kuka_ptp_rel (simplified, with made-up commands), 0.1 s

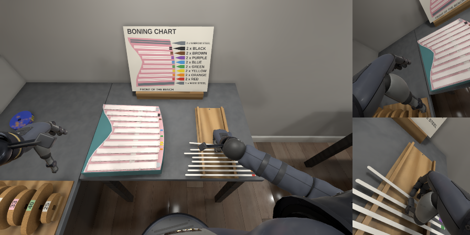R joints -3 43 -33 113 -2 -62 64, 429 -268 776, 4 -1 -100, 97 -24 4, 0, tips 18 36 106, 19 54 107, 6 43 72, -10 40 63, -22 39 57. L joints 8 37 1 144 35 -107 30, 401 268 1033, 0 0 -100, -100 0 0, 96, tips 15 12 123, 21 -106 124, 4 -106 125, -13 -107 122, -28 -104 102. Torso joints 766. Base. Head -13 53. Camera 122 -16 1468, 58 -13 -80, -22 -98 0

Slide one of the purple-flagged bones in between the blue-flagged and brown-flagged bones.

R: PTP_REL {A1 0.50, A2 0.19, A3 0.24, A4 1.08, A5 0.77, A6 -1.28, A7 -0.46}
R: SET_little({little_x -0.3, little_y 0.0, little_z -1.1})
